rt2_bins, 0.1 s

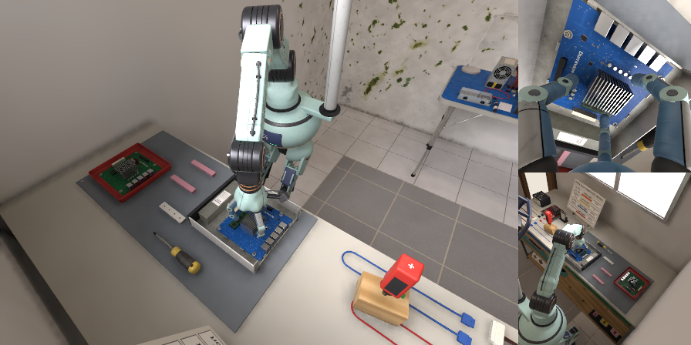R 503 277 53, 1 1 -100, 100 0 1, 86, tips 0 -51 147, 44 26 147, -44 26 146. Base. Camera 823 570 703, -54 -44 -72, -61 79 -3

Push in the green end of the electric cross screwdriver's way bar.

0 128 128 145 128 128 128 100 128 128 128 128 128 128 128 128 128 128 128 128
